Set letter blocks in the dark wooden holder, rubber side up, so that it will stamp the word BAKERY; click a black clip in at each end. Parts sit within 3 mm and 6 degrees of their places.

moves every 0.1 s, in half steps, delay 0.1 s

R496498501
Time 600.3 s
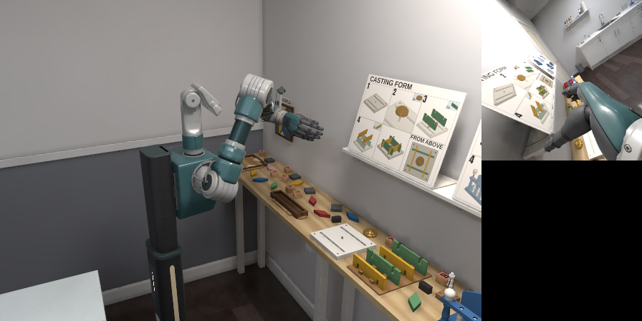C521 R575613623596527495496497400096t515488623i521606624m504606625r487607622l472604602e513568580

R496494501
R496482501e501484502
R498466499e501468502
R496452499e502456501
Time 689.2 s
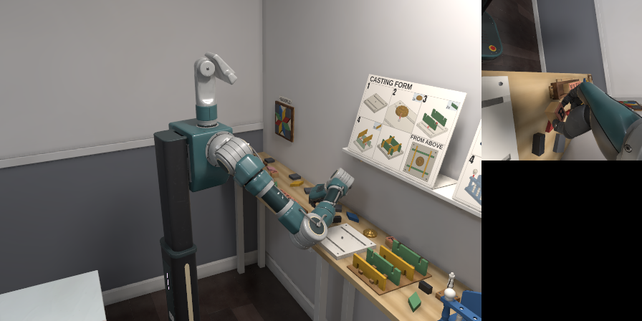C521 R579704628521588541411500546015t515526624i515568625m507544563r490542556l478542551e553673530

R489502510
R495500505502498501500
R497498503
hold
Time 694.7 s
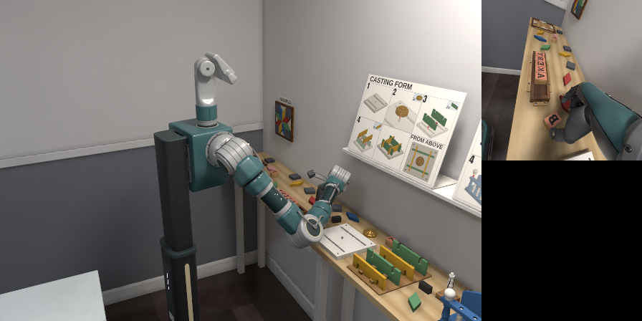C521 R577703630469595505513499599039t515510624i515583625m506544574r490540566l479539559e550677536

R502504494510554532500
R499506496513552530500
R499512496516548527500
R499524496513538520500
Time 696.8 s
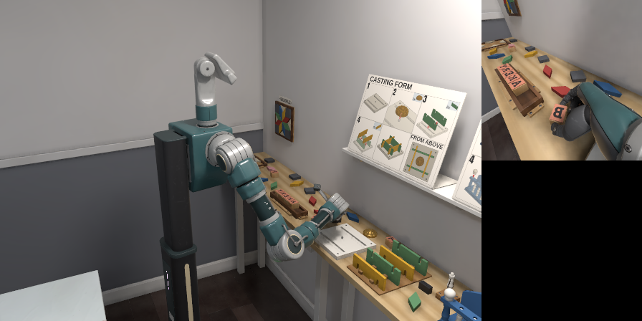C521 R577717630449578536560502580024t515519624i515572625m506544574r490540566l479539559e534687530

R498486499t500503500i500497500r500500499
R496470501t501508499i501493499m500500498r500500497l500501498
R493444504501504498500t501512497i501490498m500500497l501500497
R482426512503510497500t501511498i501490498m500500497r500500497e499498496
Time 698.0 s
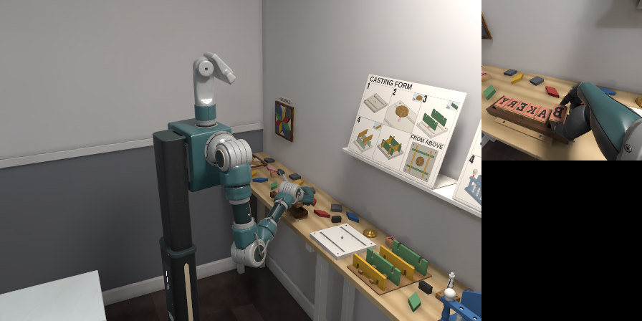C521 R559706648485578560590486541021t515521624i515571625m506544566r490540558l479540552e505699541

R495510505e506498493
R495506503m500501498r499501499l500501499
hold
hold
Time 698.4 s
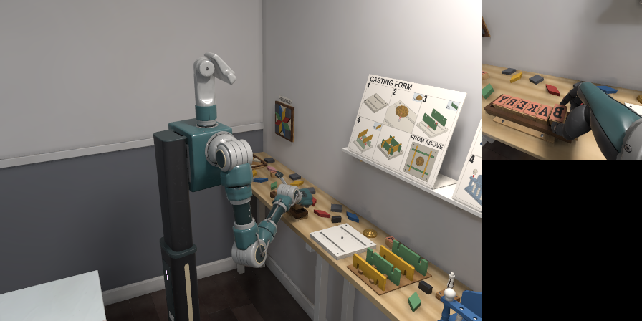C521 R559708649486578560591486540021t515521624i515571625m506544563r490541557l479541551e505699541

Rr500502499l500501500
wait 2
R497500503499498502500
R496504507501496502500
R498506508
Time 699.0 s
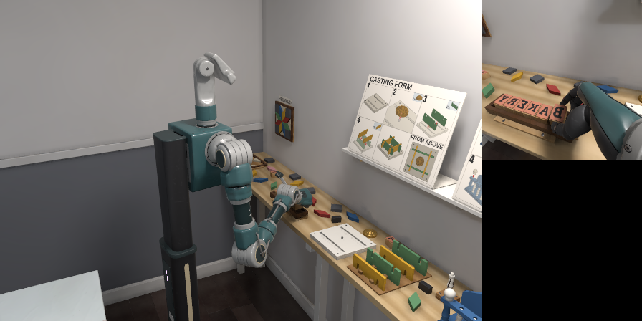C521 R559709650484578560590487541022t515521624i515571625m506545563r490543556l478542551e505699541

R497506505
R494504500
R492504500499500502500
R496504499498500508500
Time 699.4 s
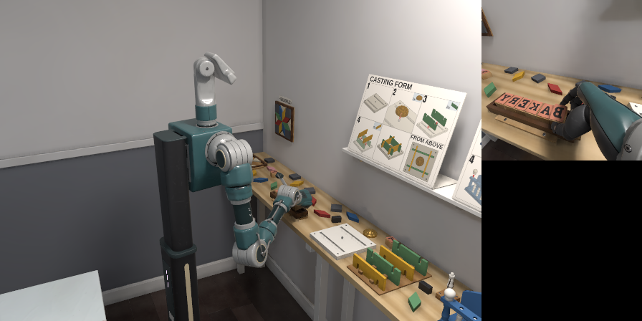C521 R558710650483578561590487541022t515521624i515571625m506545563r490543556l478542551e506699541

R499506502494500513500
R503508503492500514500t500510498
R503510505492500514500
R501510502495500511500
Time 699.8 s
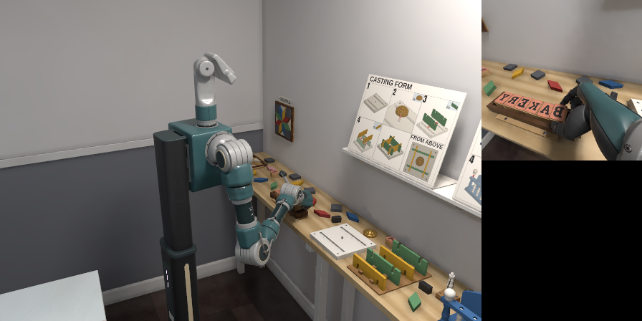C521 R559711650477578558591496542021t516522624i515572626m506545563r490543556l478542551e508699542

R499506502498500506500
R499504502499500502500
hold
hold
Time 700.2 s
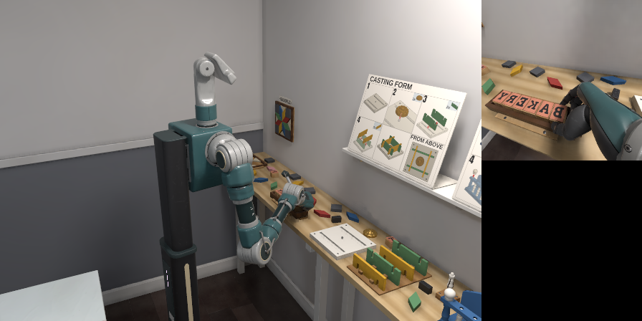C521 R559713651473578556591501542022t515521624i515571626m506545563r490543556l478542551e510699544

hold
R498498499502500501500t500506499i501493499
Rt500501500i500499500
R498500499500500500500t500499500i500501500
R498498501498500499500t500499500i500502500
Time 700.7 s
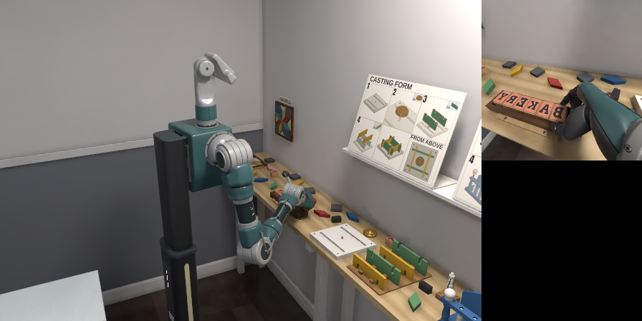C521 R559713651473578557591501542023t515520624i515572626m506545563r490543556l478542551e510699543

Rt500498500i500502500
R496494501t500497500i500503500
R496484499t500493500i500508500m500499504r500499502l500499501
R499472498t500491500i500510500m500498507r500498506l500500503
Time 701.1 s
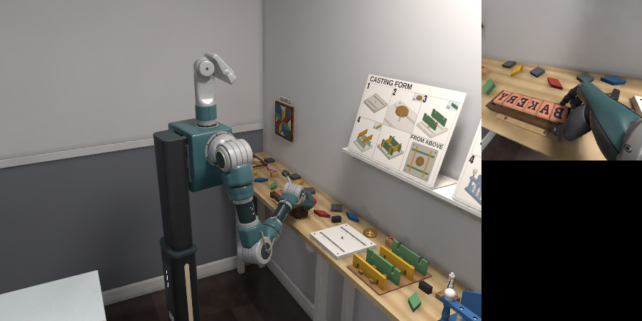C521 R559712651473578556591501542027t515518624i514575626m506545563r490543556l478542551e510699544

R510452494500502500500t500493500m500499509r500499505l500499504
R526442486500506500500r500499503l501497504
R558456470501514498500m500501505r500500502l501498505
R587484453501520498500r500500502
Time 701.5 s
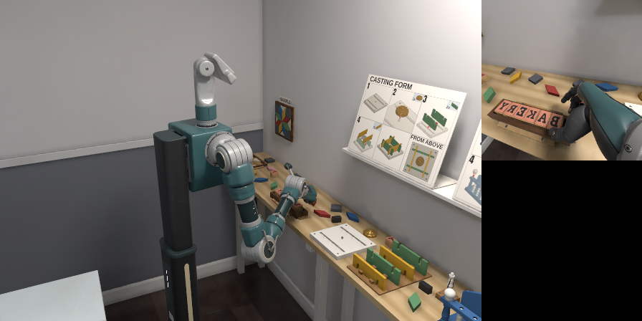C521 R563702649475578557592501539039t515510624i514584626m506543572r490541561l478539556e513698545

R605500441500524500500m500500502r500500502
R607506439500526500500r500500502l500500502
R604508445501526498500r500500502
R594512450501522498500
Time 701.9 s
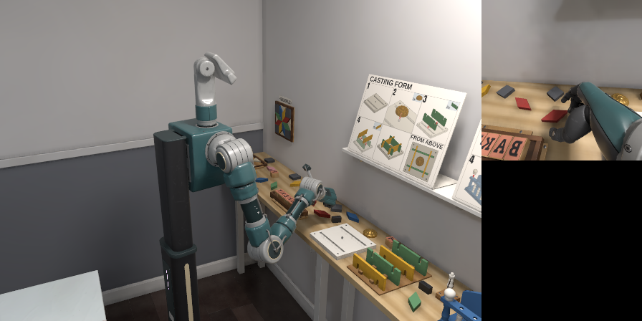C521 R585703637485578561597501523039t515509624i514584626m506544574r490541564l479539559e519696542

R567524464501516498500r500499501
R539534477499510498500r500499501
R515530491499506498500
R503518497
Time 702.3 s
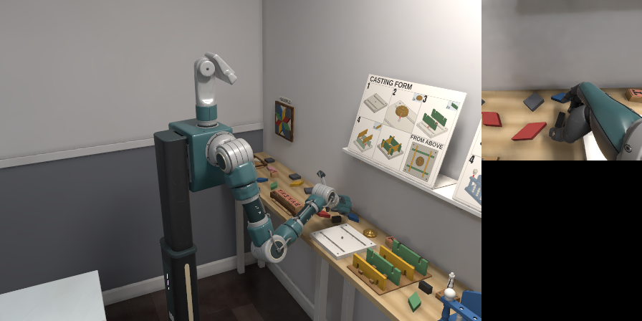C521 R598708630492578562599500513039t515509624i514584626m506544574r490540566l479539560e521695541

R498510499
hold
R496502501
hold
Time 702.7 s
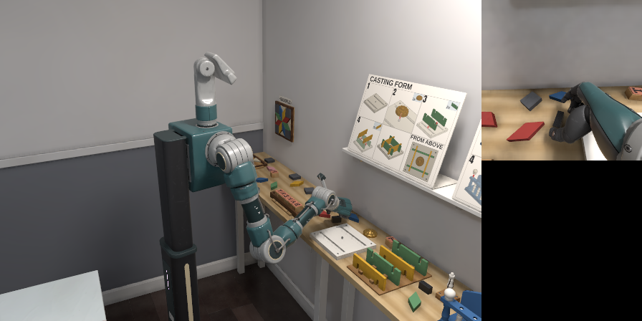C521 R599710630493578562599500512039t515509624i514584626m506544574r490540566l479539560e520696541

hold
R498498501
R498500501t500502500i500499500
R499508502501498502500t500504500i500496500
R499518504501498504500t500504500
R499526502t500504500i500496500
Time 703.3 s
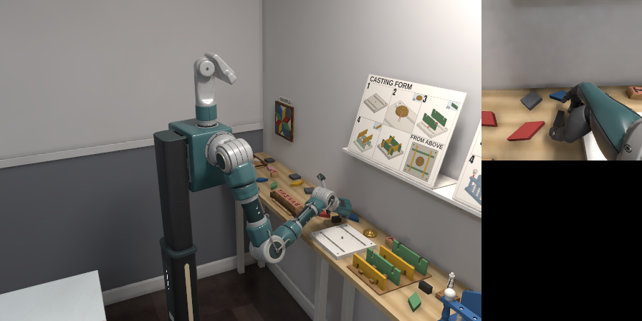C521 R599711630492578562599500512037t515511624i514583626m506544574r490540566l479539560e520696541

R497528503501500502500t500504500i500495500
R496520501i500494500
R498512501t500503500i500494500
R498504499t500504500i500493500
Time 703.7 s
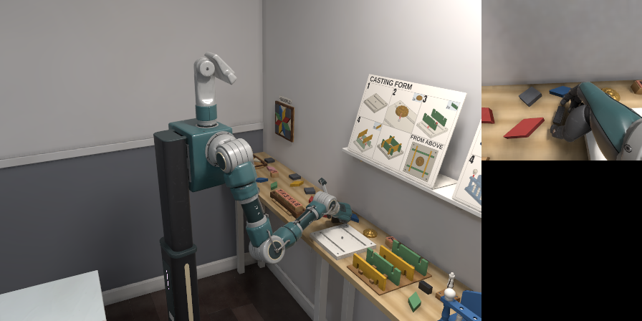C521 R599716631490577563599502513030t515516624i515577626m506543574r490540566l479539560e520696541

Rt500504500i500493500
Rt500504500i500493500
Rt501500500i500497500
R498490501t501505499i501494498m500500499l500500499
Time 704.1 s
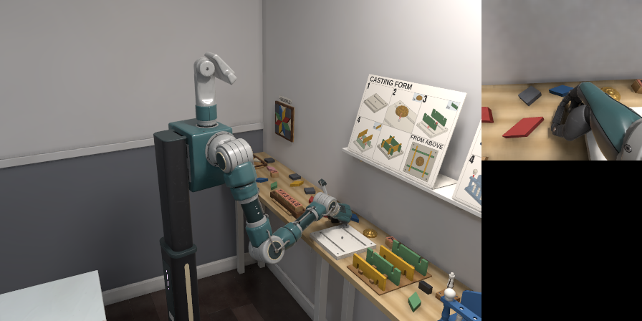C521 R599717631490577563599502513024t515518625i515571626m506543574r490540566l479539560e520696541

R498484501t501510498i502490497m500500497r500500497l501500497
R498480499t501513498i502488497
R498484499t500513498m500500497r500500497
R498490501m500500497r500500497l501500497
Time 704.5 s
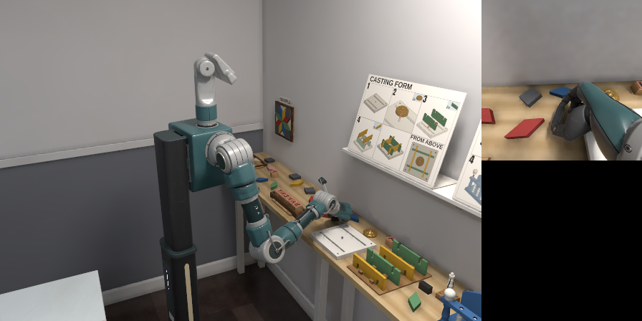C521 R599715631490577563599502513022t515519624i516569625m506543572r490540564l479539557e520696541

R498496501m500500497
Rt501512498m500500497r500500497
Rm500500497r500500497l500500498
R496496499
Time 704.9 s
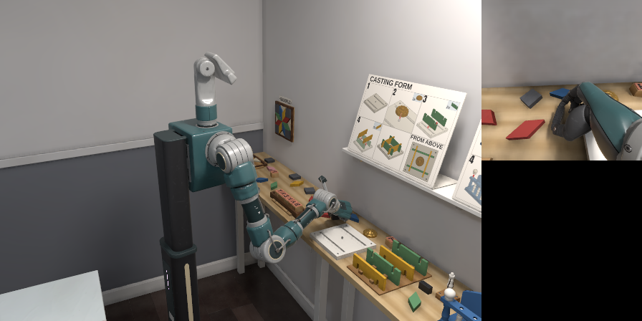C521 R599714631490577563599502513022t515519624i515569625m506544568r490540561l479539555e520696541

R496488499m500500497r500501497l500501498
R496474501
R488454505501496498500
R470442511499494496500m500501498r499501499l500501499
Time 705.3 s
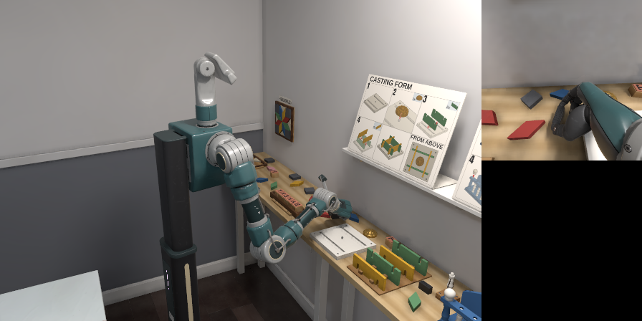C521 R599711631490577563599502513022t515519624i515569625m506544565r491541557l479540552e521695541

R436452522500486492500
R404474533501480488500
R385490538502474486500t502512498m500501499r500502499l500501499e457508476
R382494539504474486500e457508476
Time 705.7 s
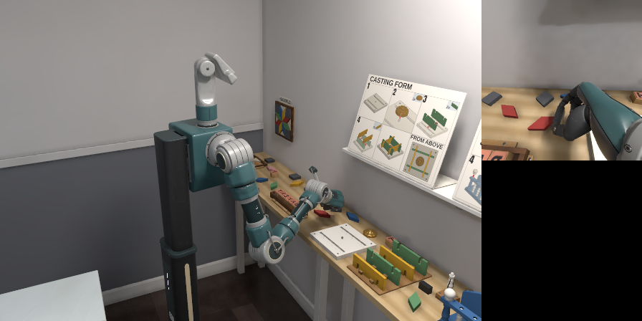C521 R587702635489578562598497522022t515519624i515569625m506545563r490541557l479541552e518696540

R393504538503476488500e458506480
R408514536503480490500
R439524527502486492500
R466530518
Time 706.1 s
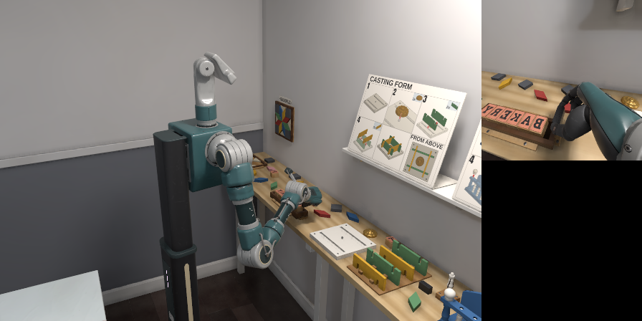C521 R565703642486578561592488537023t516519624i515569625m506545562r490543556l478542551e509698537

R487526509
R495516505
R498506501
R496504499
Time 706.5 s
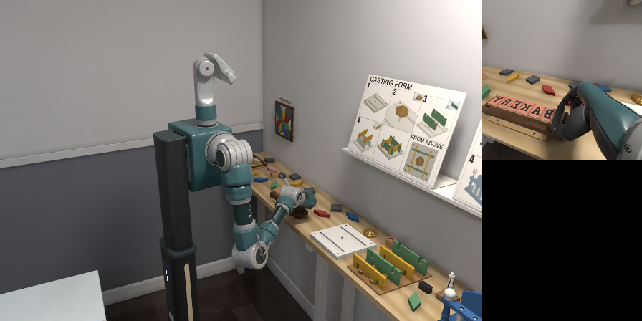C521 R561708645485578561591486540023t516519624i515569625m506545562r490543556l478542551e505698537

hold
R498500499
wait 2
R499500504
R498500508499498504500
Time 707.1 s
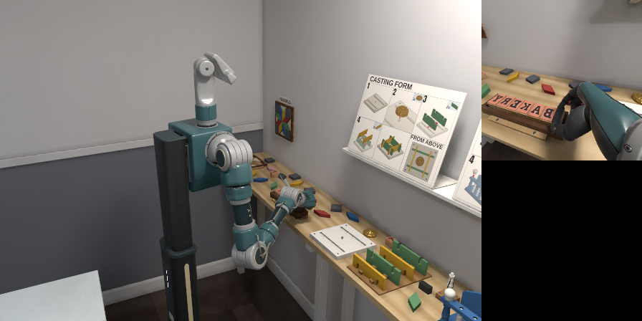C521 R561708644485578561591486540023t516519624i515569625m506545562r490543556l478542551e505698536

R498502508
R498504506
R498504501
R498504501
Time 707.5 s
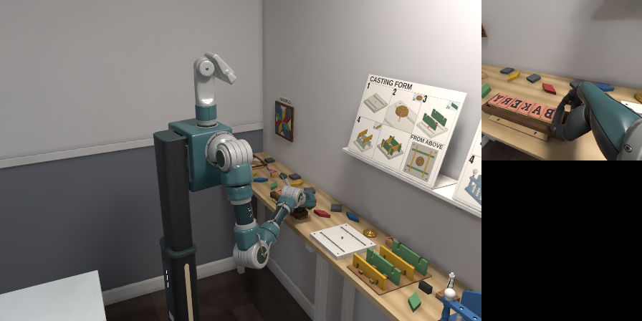C521 R561709646483578561591488540023t516519624i515569625m506545562r490543556l478542551e506698537

R496506499
R494504498
R494504498499500504500
R498504501495500511500
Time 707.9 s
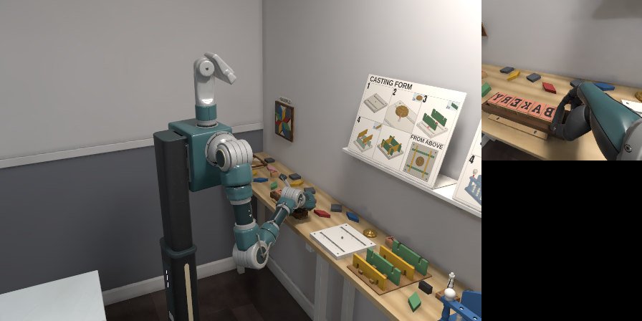C521 R561710645483578561591488540023t516519624i515569625m506545562r490543556l478542551e506698537

R503506503494500515500
R503508503494500515500
R504508501494500513500
R504504501496500509500
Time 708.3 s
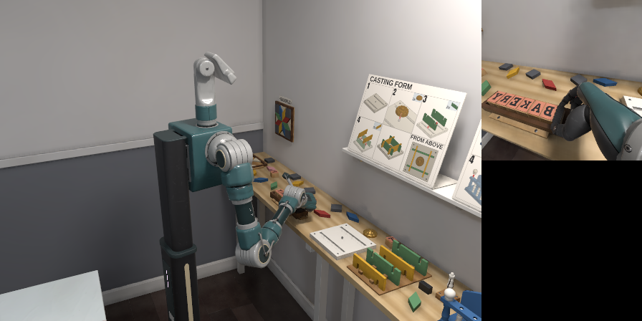C521 R561712646476578558591498541023t516520624i515570625m506545562r490543556l478542551e509698539

R502504501
hold
hold
hold
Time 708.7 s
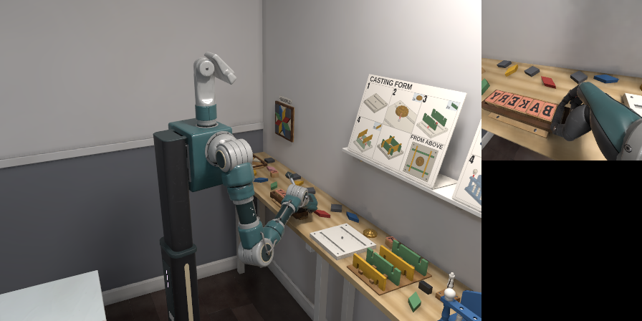C521 R562713646473578557591502541023t516520624i515570625m506545562r490543556l478542551e511698540

R498504499t501517496i502483495m500500501
R498508499501498498500t500520495i502480494
R498512499501496496500t500521495i502479494
R498516499501496498500
R499520498m500500499
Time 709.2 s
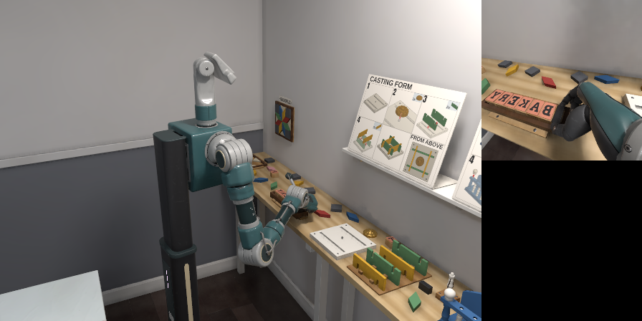C521 R562713646473578557591501542022t517520624i515569625m506545563r490543556l478542551e511698539

R499522498498498499500
hold
hold
R498526499t496521495
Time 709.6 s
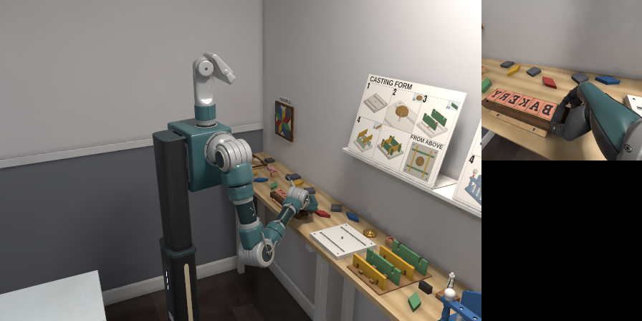C521 R562713645473577558590499544022t518520624i515568625m506545562r490543556l478542551e511697538

R498532499
R498532499496498501500t498521495i503480494
hold
hold
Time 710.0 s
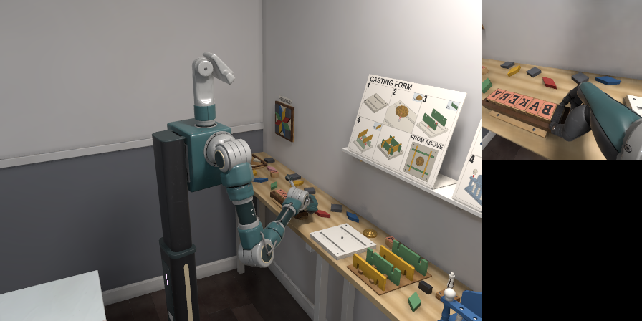C521 R562714645473577558590498544022t519519624i515568625m506545562r490543556l478542551e512697538

R496530499
R496528499495502503500
R496516501
R496504501493504504500
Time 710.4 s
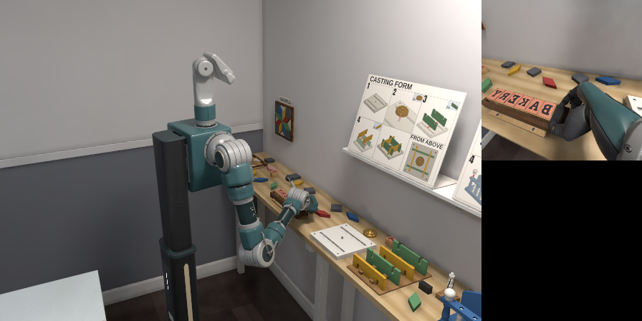C521 R562714645473577558590498544023t520519624i516568625m506545562r490543556l478542551e512697538

R496498501495506505500
R496494501497506503500
R496492501t501521495
R498492501499502502500
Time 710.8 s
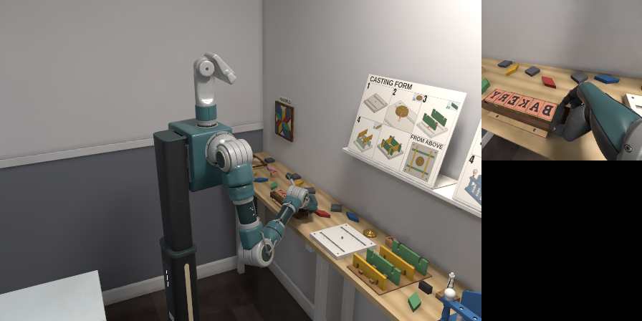C521 R562713646473578557591502541022t516519624i515568625m506545562r490543556l478542551e511698539

R498498501
R498504499
R496504499
Rt503521495
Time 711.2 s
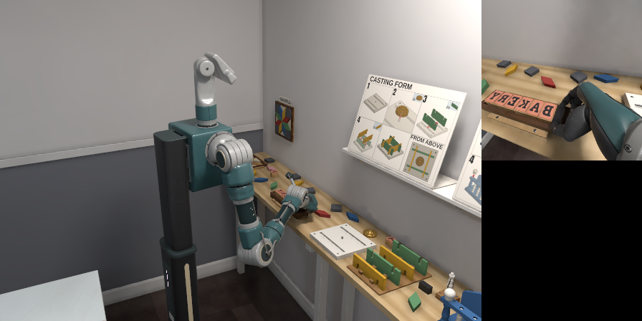C521 R562713646473578557591502541022t516519624i515568625m506545562r490543556l478542551e510698540

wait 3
Rt504521495
R496502501
hold
hold
Rt502511499i502490498
R498502501502500501500t499500500i500499500
R498502501500500500500t500499500i500501500
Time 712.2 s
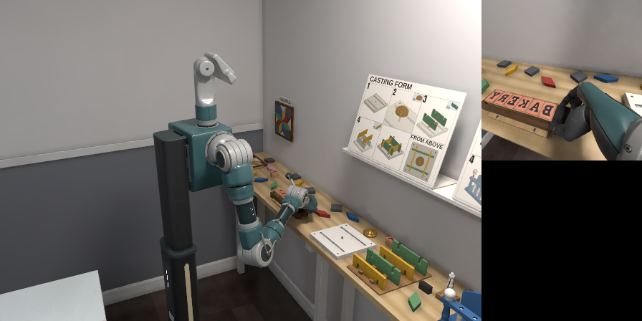C521 R562713646473577557591502541023t517519624i515569625m506545562r490543556l478542551e510698540

Rt500499500i500502500
R496500501t500498500i500502500
R498496501t500497500i499503500
R498486501t500494500i500510500m500499504r500499504l500499503
